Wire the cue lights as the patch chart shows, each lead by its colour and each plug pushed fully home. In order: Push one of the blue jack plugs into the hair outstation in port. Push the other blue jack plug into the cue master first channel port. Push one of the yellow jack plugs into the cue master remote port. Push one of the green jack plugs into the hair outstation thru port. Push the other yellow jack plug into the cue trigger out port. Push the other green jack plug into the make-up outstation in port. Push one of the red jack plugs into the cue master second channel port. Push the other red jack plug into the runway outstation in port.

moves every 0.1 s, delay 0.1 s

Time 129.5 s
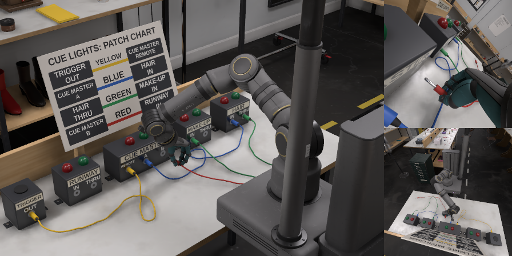C531 R489774646496600500582503558007t513529604i519550605m504548605e539689628

R490500513
R491499512
R491499511
R492499510
R495499507
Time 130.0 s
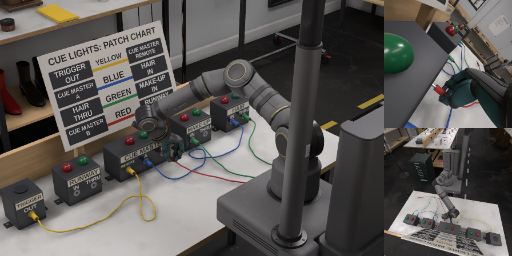C531 R484774651496600500582503557007t512529604i519550605m504549605e536692627

hold
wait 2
Rt503511496i499492497m500496498
R500499500500499500500t501504499i499497499m500499499
R506499494501495501500t500499500i500501500m500501500
R512500487501491501500t501502500i499499500
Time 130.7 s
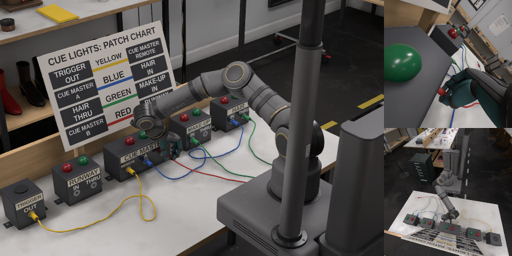C531 R483774652496600500581503558009t512528604i518551605m504549605e536691627

R511501486501492501500t501509497i499494498m500498499
R504502491t501515495i499490497m500495498
Rt501514495i499491497m500495498
Rt501509497i500494498m500497499
Rt500504499i500497499m500499500
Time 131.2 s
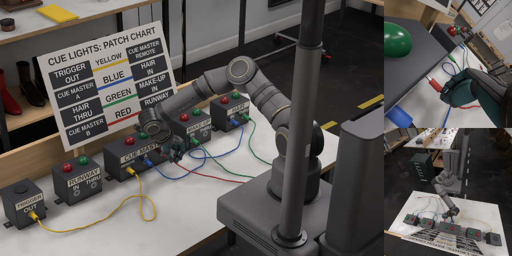C531 R486774648495600501576503564001t513534603i517548604m504547604e538688627

Rt500506498i500496499m500498500
R497501503t501508497i499494498m500497499
R495501505t501510497i499493498
R493500508t501511496i500492497m500496499
R492500510t502512495i500491496m500496498
R490500512i500490496m500495498
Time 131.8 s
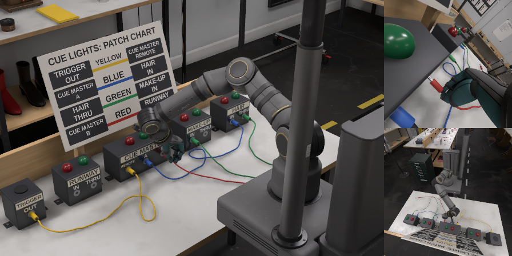C531 R485774649495600500577503564001t511535603i517549605m503547605e537690627

R489500514
R487501516m501495498
R487501516
hold
R492500509
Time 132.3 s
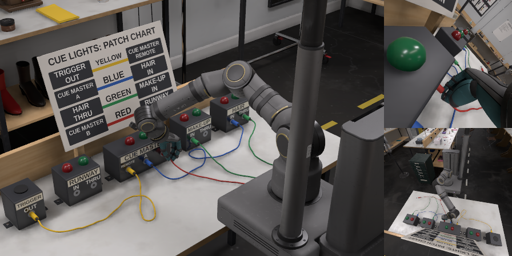C531 R482774652496600500577503564001t511535603i517549605m503547605e535692627

hold
hold
hold
R497501504t503509497i500491497m501497499
R500501500t503500500i501498499m500502500e505498503
R501501500t502489501i501506500m500509500
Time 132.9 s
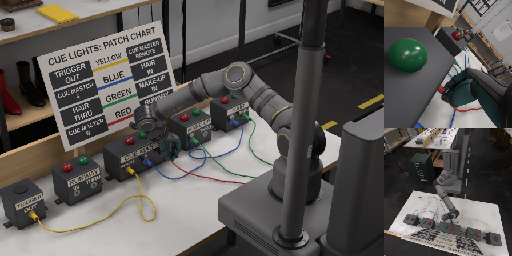C531 R482774652496600500577503564001t511535603i516550605m503548605e535692627

Rt502485501i501509500m500510500
R500500500t501486501i501509500m500509500
Rt500493501m500504500
Ri500501500
hold
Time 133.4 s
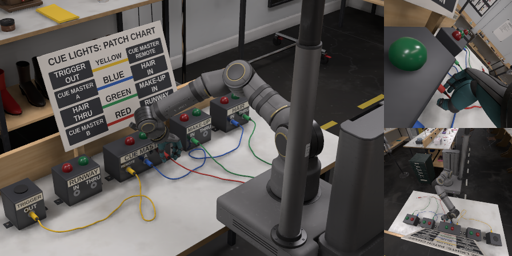C531 R482775652495600501577504564027t512520605i517559605m503559605e536691627

hold
R503491497
R508482493
R520475487500502500500
R533475484500505500500
R548482493500511500500
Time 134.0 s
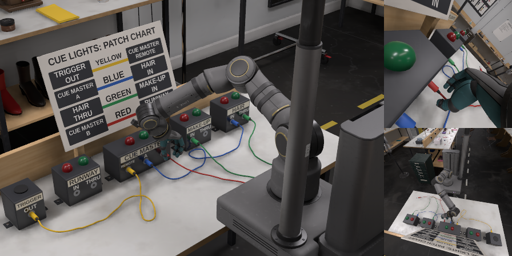C531 R488768648495600501578504563027t512520605i517559605m503559605e541684627

R559490505500517500500
R566497515499521499500
R568499518499522499500e544486505
R569500519499522499500e544488503
R569500519500522500500e543488500
